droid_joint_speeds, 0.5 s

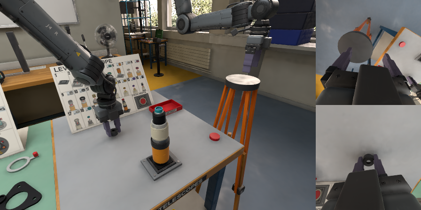R joints 30 56 -110 98 -17 -36 119, 150 -312 868, 0 0 -100, -13 -99 0, 32. L joints 10 -1 -8 92 0 -102 8, 487 184 1078, 0 0 -100, 0 -100 0, 94. Torso joints 724. Base. Camera 654 -563 1272, -61 63 -48, 74 68 -4

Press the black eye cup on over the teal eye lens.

[0.36, 0.18, 0.22, 0.37, -0.70, -0.02, 0.35, 0.77, 0.00, 0.00, 0.00, -0.01, 0.00, 0.01, 0.00, 0.00, 0.003, 0.000, 0.000, 0.000]
